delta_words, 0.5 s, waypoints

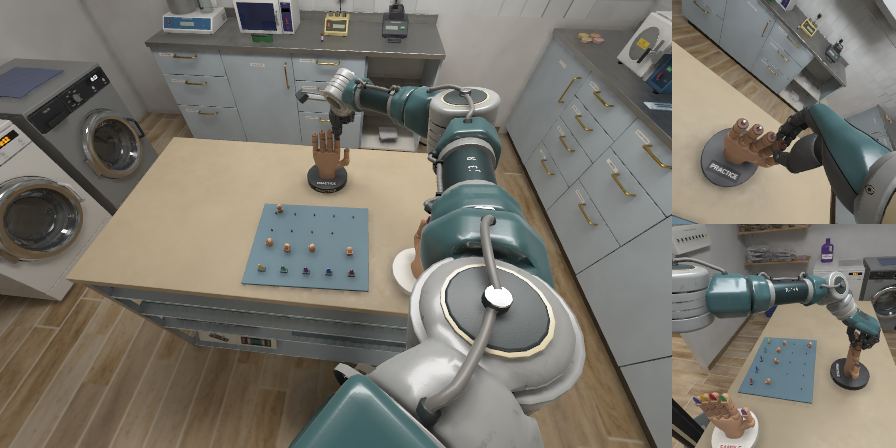R 3 511 744, -1 100 3, 4 -3 100, 12, tips 15 32 125, 24 60 126, 6 59 125, -10 43 56, -22 42 51. Base. Camera 714, 0 80 60, 100 0 0

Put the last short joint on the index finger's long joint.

R up 7 open 15t500493500i500508500m500509500r500498504l500499503 B500500500
